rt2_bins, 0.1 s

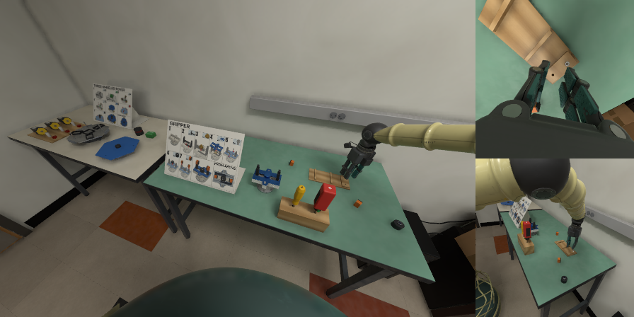R 805 -373 79, 0 0 -100, 41 -91 0, 30. Base. Camera 132 21 659, 72 20 -66, 26 -97 0

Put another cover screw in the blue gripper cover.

0 130 124 125 128 128 128 187 128 128 128
